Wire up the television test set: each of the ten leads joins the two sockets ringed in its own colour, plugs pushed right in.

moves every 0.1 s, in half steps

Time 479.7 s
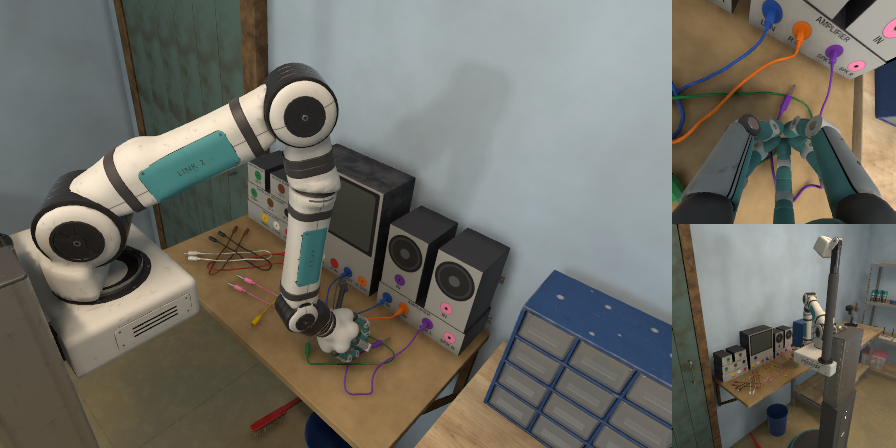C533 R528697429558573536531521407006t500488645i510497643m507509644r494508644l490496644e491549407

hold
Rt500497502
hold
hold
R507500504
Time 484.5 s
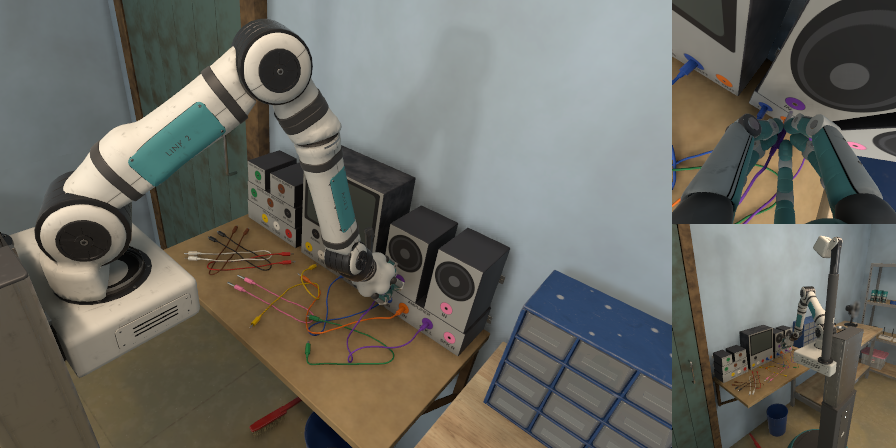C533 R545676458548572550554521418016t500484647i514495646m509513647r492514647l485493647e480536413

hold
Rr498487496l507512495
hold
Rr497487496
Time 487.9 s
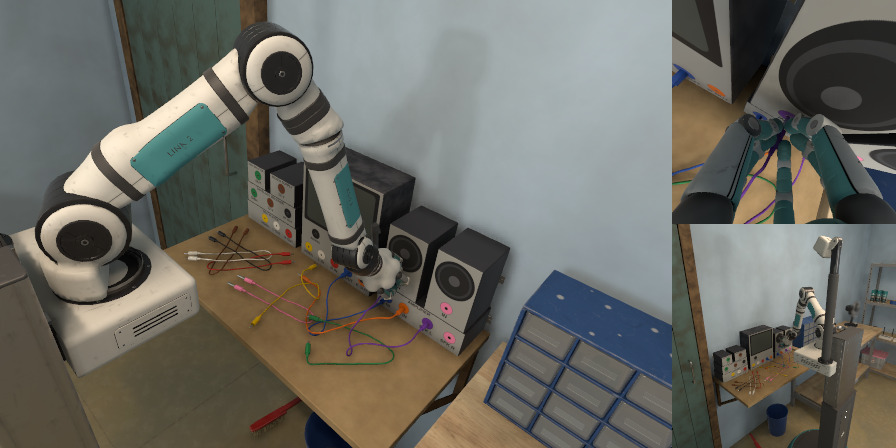C533 R549676462548572550553521418016t500484647i514495646m509513647r490514647l484494647e480538415

R506496506
R507496507r497479490
Rl512519489
hold
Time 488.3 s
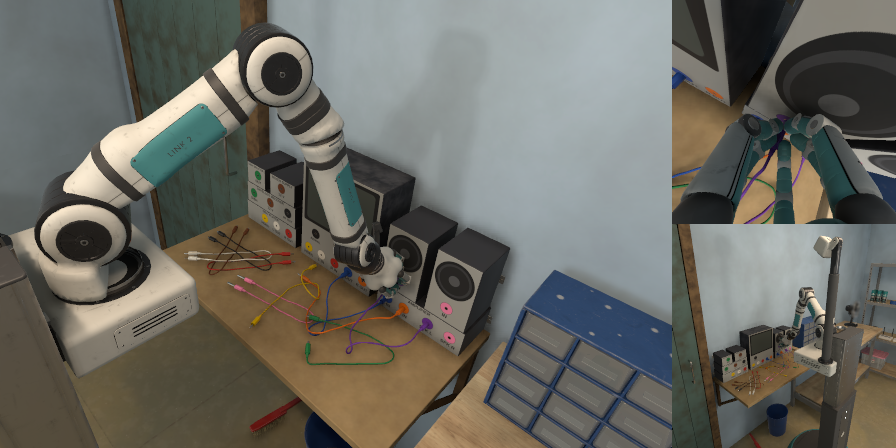C533 R550675463548572550553521418017t500484647i514495646m509513647r490514647l484494647e480538415

R501498501
hold
Rr498478490l513519489
Rr498478489
Rl513520488
Rr498477489
R500498500503500497500t500502499i499501500m499498499r499487494l508511494
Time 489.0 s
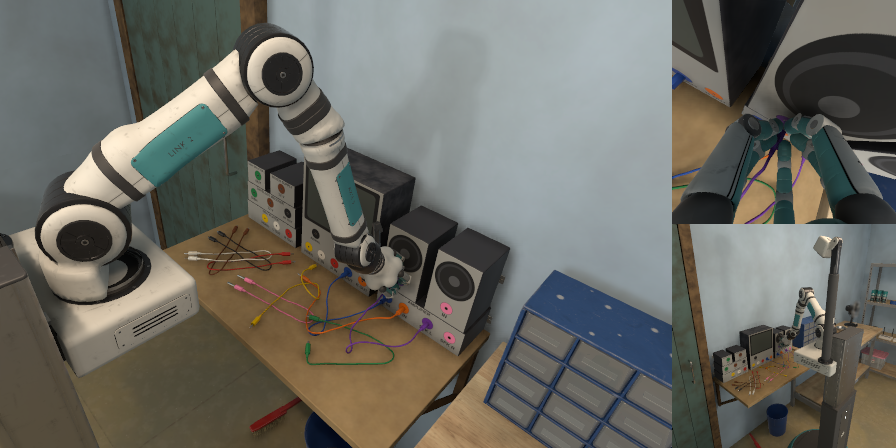C533 R550675464548572550553521418017t500484647i514495646m509513647r490514647l484494647e480538415

R499498499512500489500t500506499i496502500m497495499r500495498l503504498
R496500496520498481500t500498500i502500500m501501500r499498499l501502499
R494500494526498475500t500493500i506498500m504505500r497500499l497501499
R496500493527498474500t500488500i510497500m506509500r494503498l493501498
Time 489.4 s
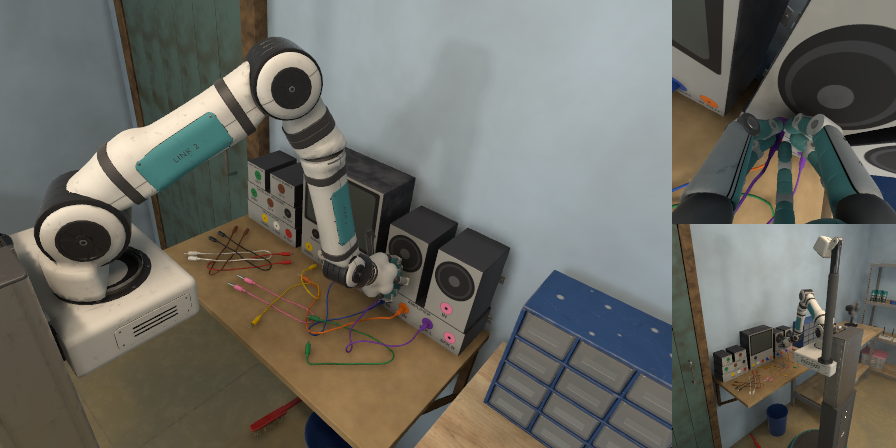C533 R549675463557555560557526422020t500482646i516495646m510514646r489516647l482493647e484542414

R496498493523498478500t500488500i511496500m507510500r492506498l489499498
R494496494519500482500t500491500i509497500m506508500r491507499l488499498
R493496496512500489500r494507500l490498499
R496496499r499503501l497498501
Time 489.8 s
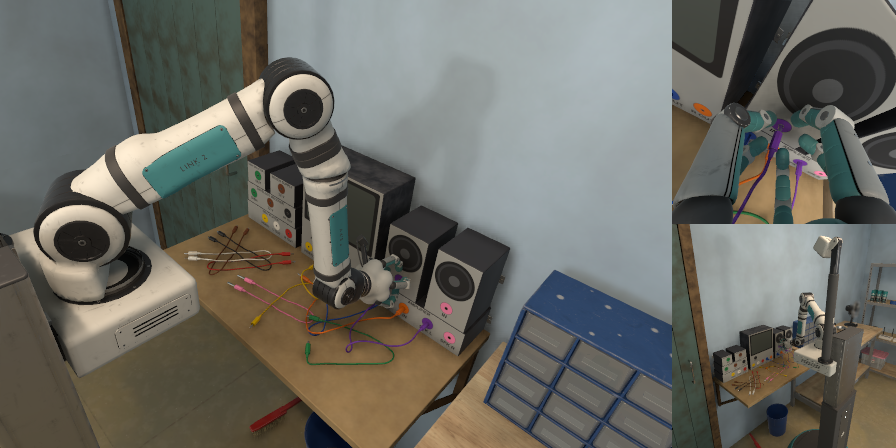C533 R549674463562542566561528426042t500472646i526492646m516522646r481523645l470492645e488549413

R497496497r502501501l501499501
R496496496l503500501
R494498494l502500501
R494504494
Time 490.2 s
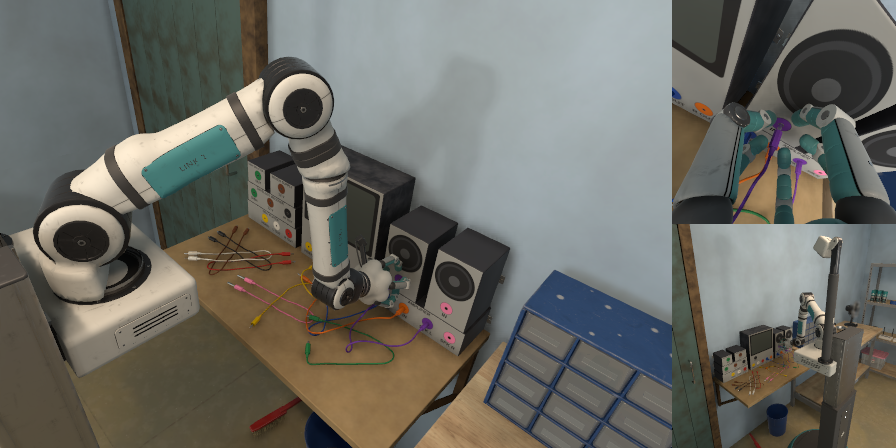C533 R548674462562542566561528426042t500471646i527491646m517523646r483524646l472491646e488549413

R496512496
R499516499l501500500
R499518499
R499516499t500501500i499500500m499499500r500499500l502500500
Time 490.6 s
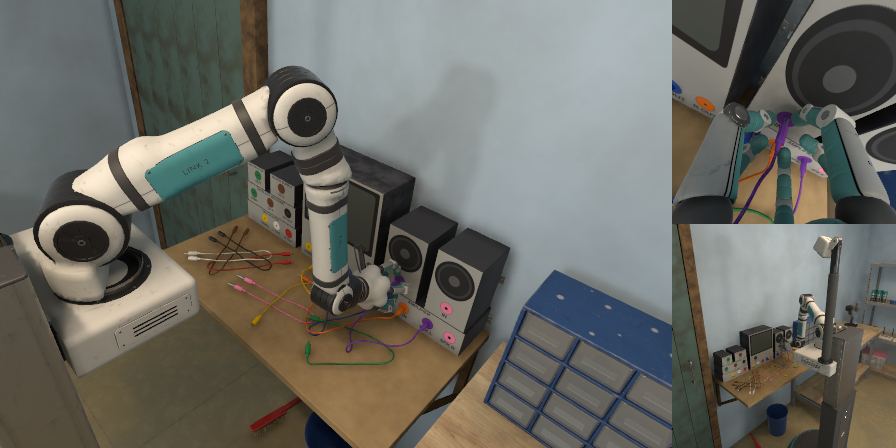C533 R548678462562542566561528426041t500471646i527491646m517523646r483524646l473491646e490552413

R499508499m499500500
R499504499t500506498i492503497m495493497r505493497l509503497
Rt500501500i500500501m500500501r500500501l501501500
R500498500t500503501i498501501m499498501r501498501l503501501
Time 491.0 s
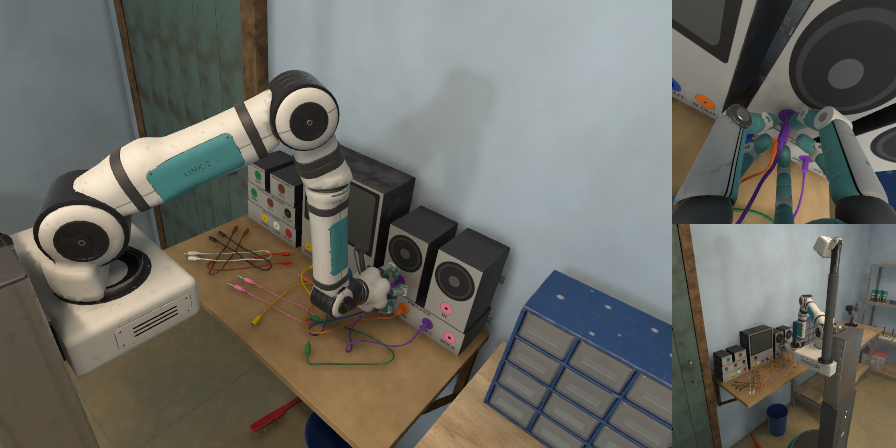C533 R548679462562542566561528426035t500475646i524492646m515520646r485521646l477493646e491553414

Rt500502501i498500501m499499501r501499501l502501501
Rt500504500i496501500m497496500r503497500l504501500
Rt500505500i495501500m497496500r503496500l505502500
Rt500505500i496502500m497496500r503496500l504501500
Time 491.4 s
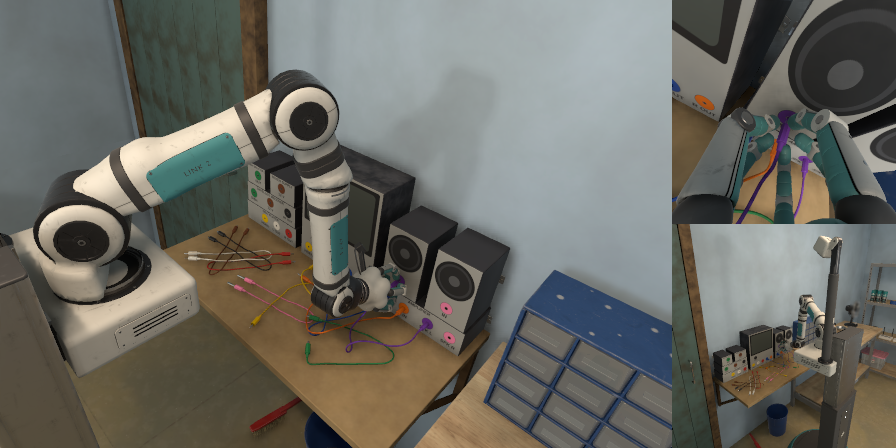C533 R548679462562542566561528426027t500479647i520493647m512517647r487518647l481494647e491553414

Rt500505500i496502500m497496500r503496500l504501500
Rt500505500i495502500m497496500r503496500l505502500
Rt500505500i495501500m497496500r503496500l505502500
Rt500505500i495501500m497496500r503496500l505502500
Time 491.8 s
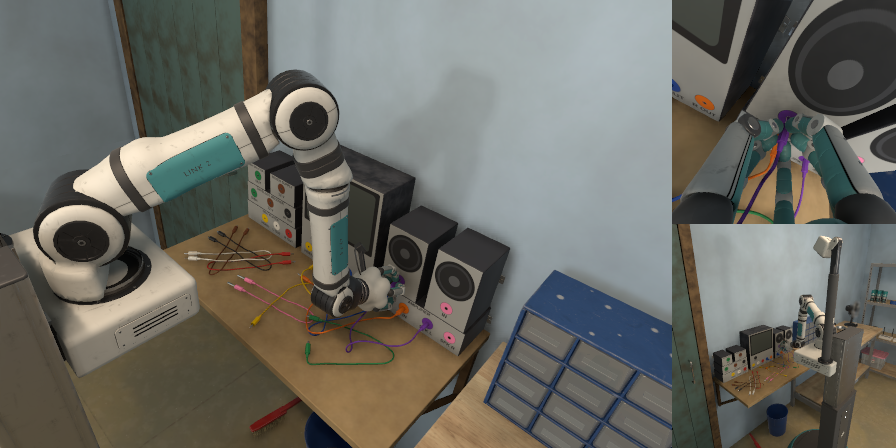C533 R548679462562542566561528426016t500485647i515495647m509513647r490514647l485495647e491553414

Rt500505500i495501500m497496500r503496500l506502500
Rt500505500i495502500m497495500r500499500l500500499
Rt500502500i497501500m499499499
Rt500510494i486505491m491487491r510486491l517505490
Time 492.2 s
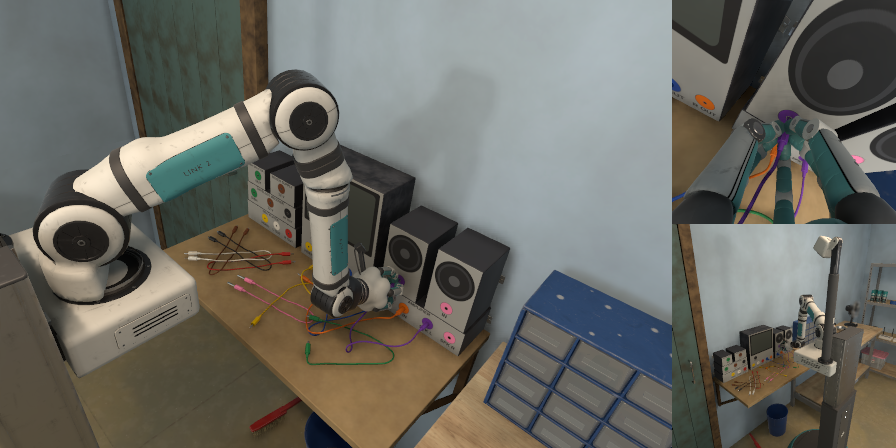C533 R548679462562542566561528426012t500488647i512496648m508511648r490513648l486495647e491553414

Rt500517488i477508482m485479481r517477481l528509481
Rt500518488i476508481m484478481r517477481l528509481
Rt500517488l526509481
Rt500516489i477507483l525509482
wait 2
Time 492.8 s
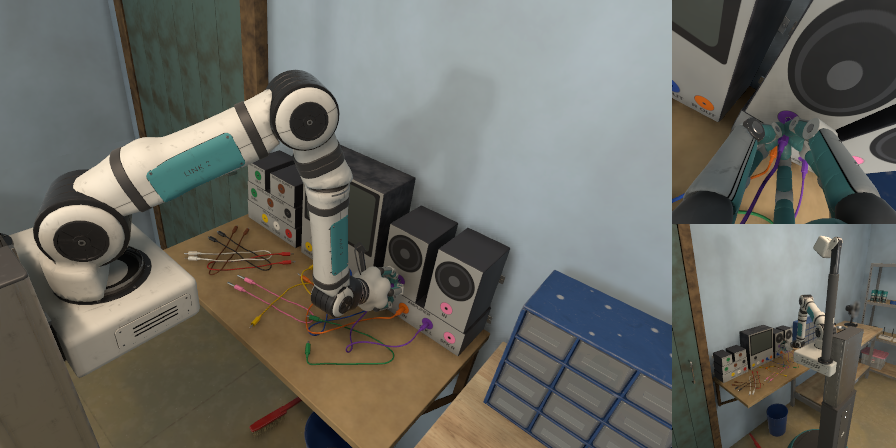C533 R549679462562541566561528426008t500490646i510496646m507510646r492511647l489496646e491553414

R501500501
R506500506
R510498510t500517488i476508481m484478480r516477480l526510481
R512498513t500520486i473509478m482475477r518474476l529511477
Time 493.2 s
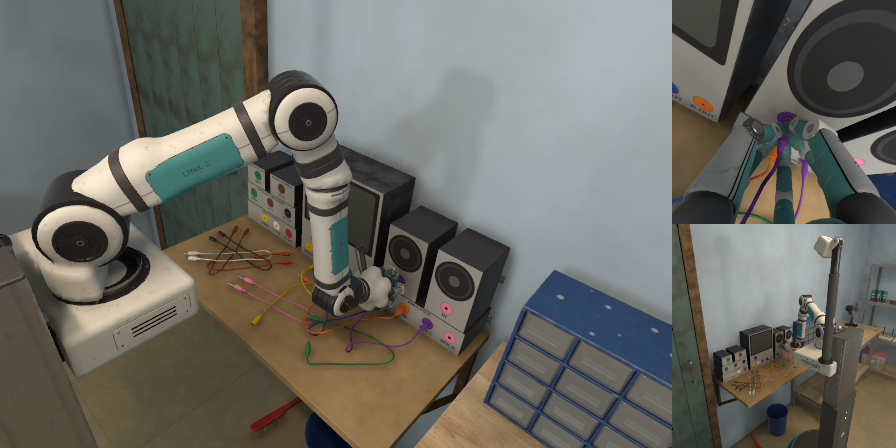C533 R549679463562542566561528426008t500490646i510497646m507510646r492511647l488496646e491554414

R514498514t500522484i471510475m481473474r520472473l532512474
R515498516t500523483i470510474m480472472r521471471l533512472
R518500519
R518500516
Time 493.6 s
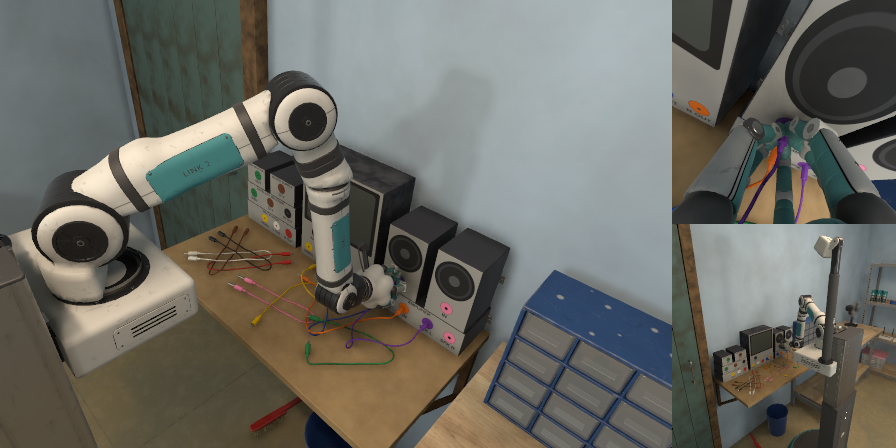C533 R551679465562541566561528426007t500490645i510497645m506510646r492511646l488496646e490554415

R517498514
R517498517i469510473l534511471
hold
hold
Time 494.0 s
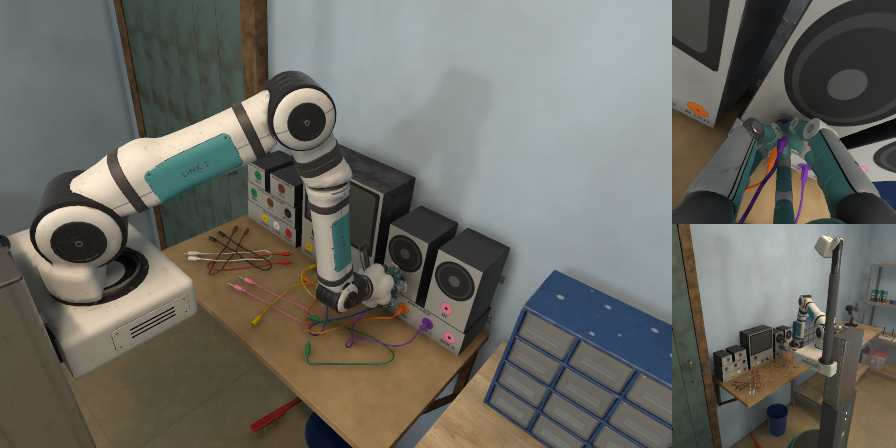C533 R551679465562542566560528425007t500491645i510497645m506510646r492511646l488496646e490554416

R514500512
R510500507t500517488i476508481m485478480r517477480l527509480
R507500504t500506497i491503495m494492495r506491495l510503495
R506498503t500499500i499500500m499500500r499500500l500501500
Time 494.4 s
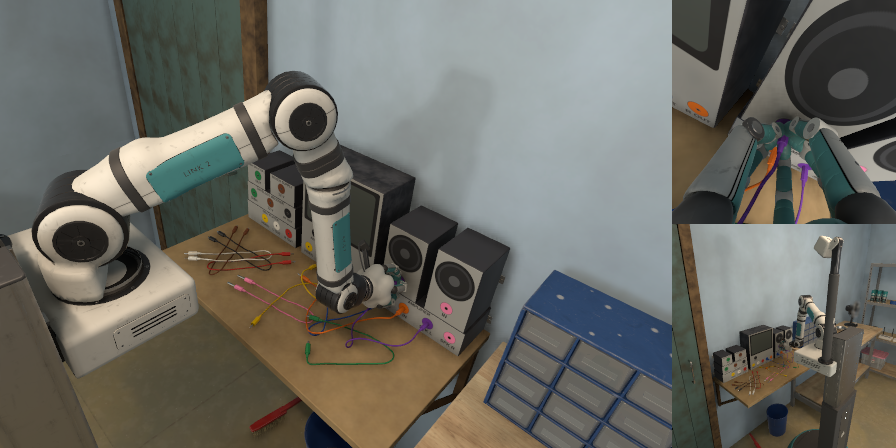C533 R551679465562542566561528426009t500490646i510496646m507510646r492512647l488496647e491554415

R503498503i501500500m500501500l499500500
R501498501t500500499r500500499
Rt500500499i501500499m500501499r500500499l500500499
R499498499t500498499i503499499m501502499r499502499l498500499
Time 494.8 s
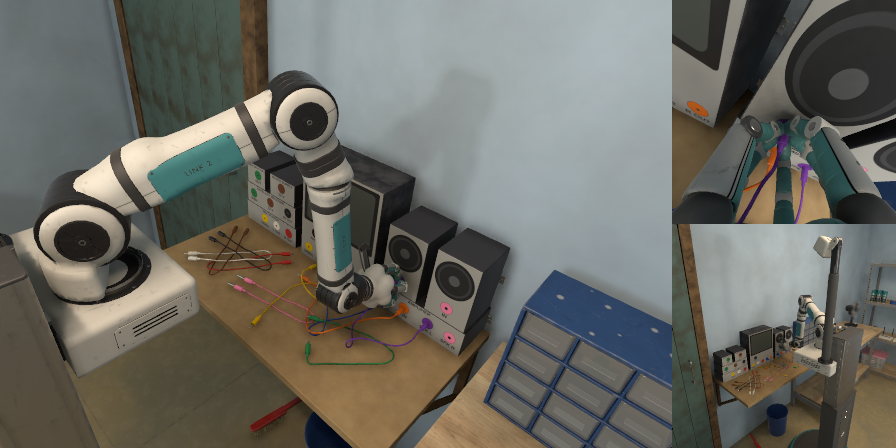C533 R551679465562542566561528426012t500488645i512496645m507512646r490513647l486495647e491554415

R497496497t500492500i507498500m504505499r496505499l494498499
R497492494t500487501i512496501m508509500r494509500l490497500
R495484491t500486501i513496501m508510501r493509500l489496500
R490478490t500491501i509497501m506507501r496506501
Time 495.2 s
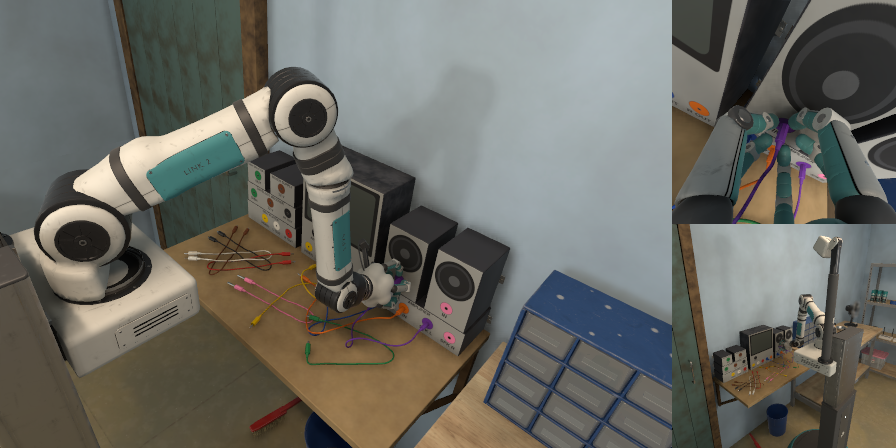C533 R550677464562542566561528426036t500474646i523492646m514521646r484521646l477492646e490552414

R486472488499500501500
R482464484497500503500t500501501i500500501m500499501r501499501l500500501
R473456481494500506500t500505498i494502498m496494498r504494497l506502498
R465456481491500508500t500501500i499500500m500499500r501499500l500500501
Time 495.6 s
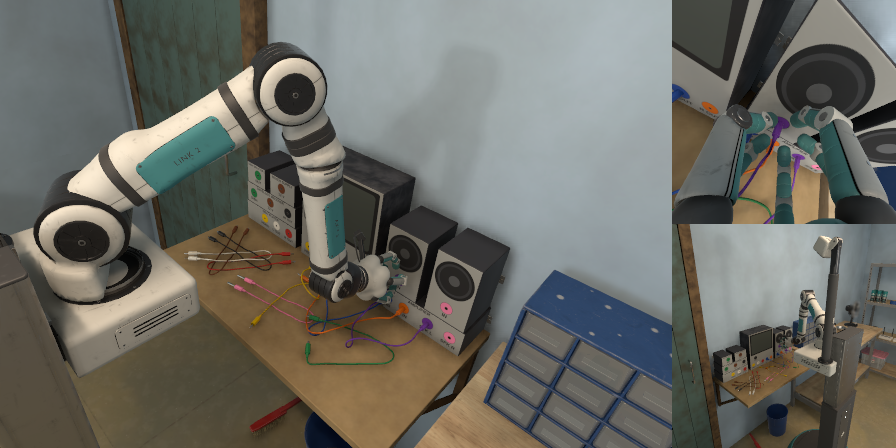C533 R545669460561546565560527425033t500475646i523493646m514520646r486520646l477492646e486543412

R466464488488500511500m500501500l500500501
R473478492488500511500m501502501r499502501l498500501
R486488497493500507500
R496496499
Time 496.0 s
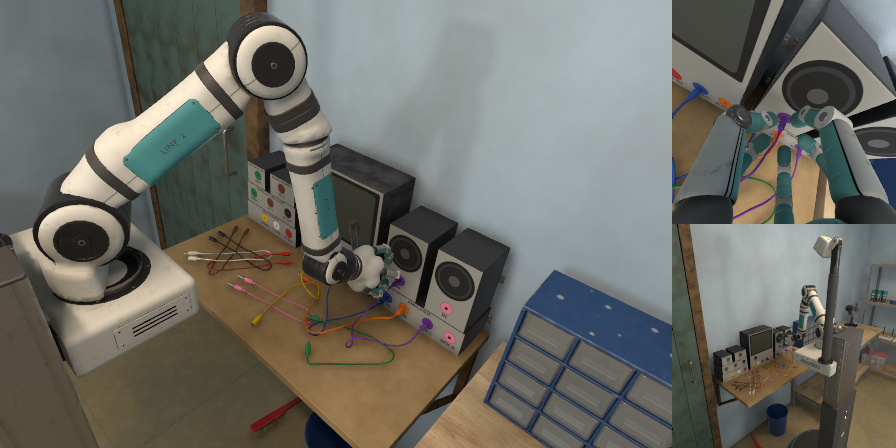C533 R541665459558554561558526423036t500474647i525492646m515521647r485521646l476492647e479534411

hold
hold
hold
R496496499496498499500t500502500i499500500m499498500r501499500l502500500
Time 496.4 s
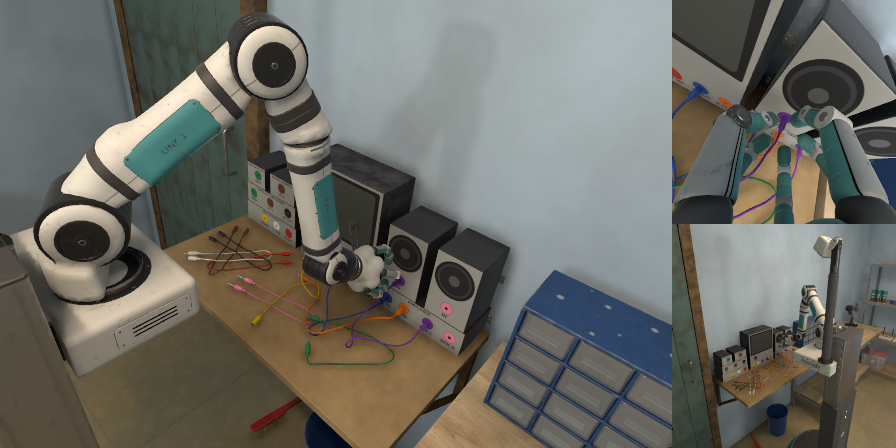C533 R541666459558554561558525423036t500474647i525492646m515521647r485521646l475492647e479534411

R493494498490496496500m499499500l501500500
R483492500480490491500t500507497i491503496m494492496r506492496l510503496
R469494499469482488500t500501500i500501500m499499500r500499500l501501500
R456500501458474488500i500500501
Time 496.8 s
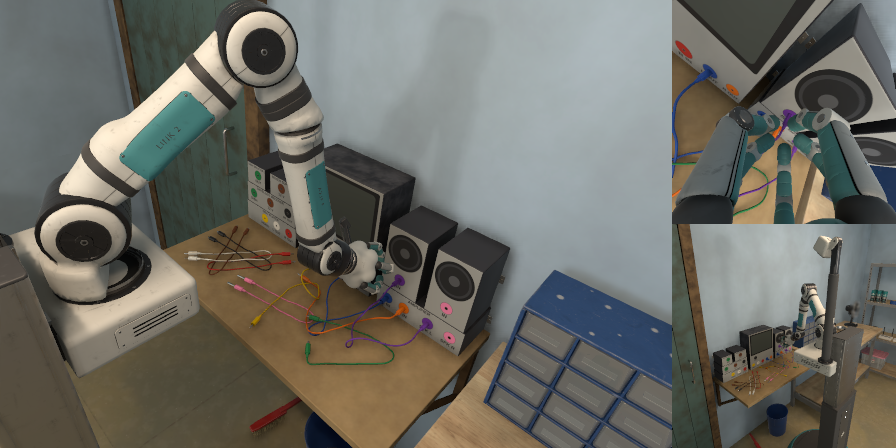C533 R536665459556561556567507426027t500478646i521493645m512517645r488517645l480494645e475530412

R448506500452470488500t500508497i490503496m494491495r506491495l510503495
R442510500452466488500t500500501i501499501m501500501r500501501l500500501
R439516500453462492500t500502499i498501499m499498499r502498499l503501499
R439518500453460495500t500496502i505499503m504505503r497504503l494498503
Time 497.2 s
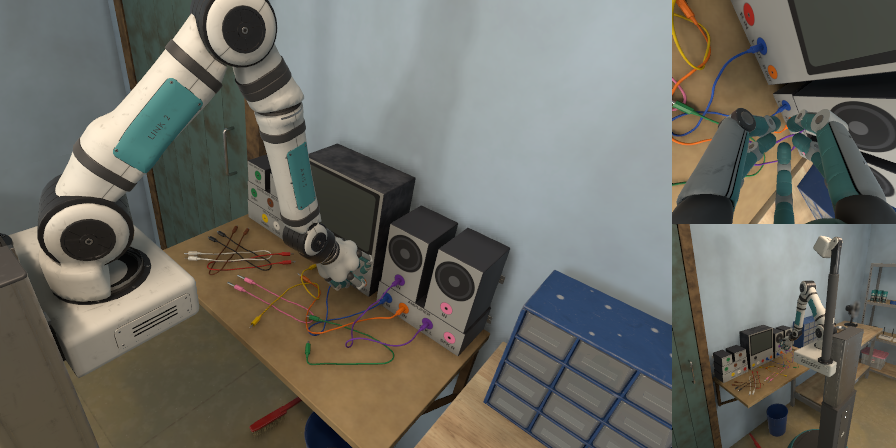C533 R523669459547576545584477450023t500480645i519494645m511515645r489516645l483494645e467525415

R439518500455460496500
R438520499459458498500
R438520499460454499500r499501501
R439522500460452502500
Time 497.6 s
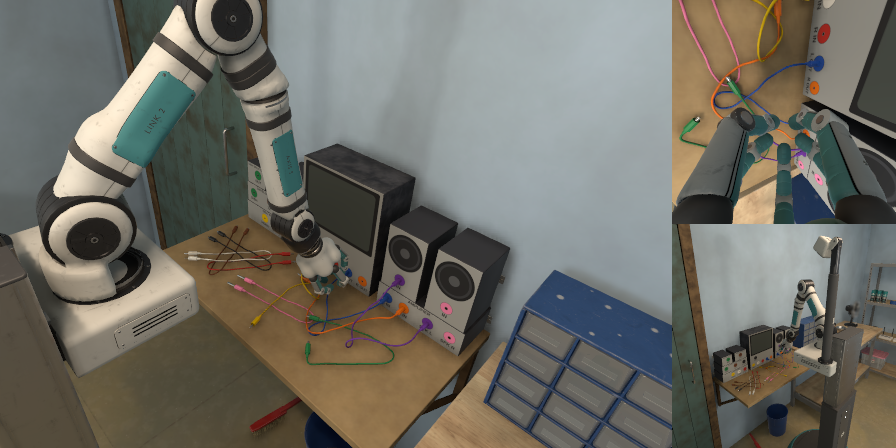C533 R509674458536587533593465490028t500478646i521493647m513518646r487518647l479493646e461522419

R439524500463452505500
R439524500466452508500
R439524500467450509500
R438526499469448511500
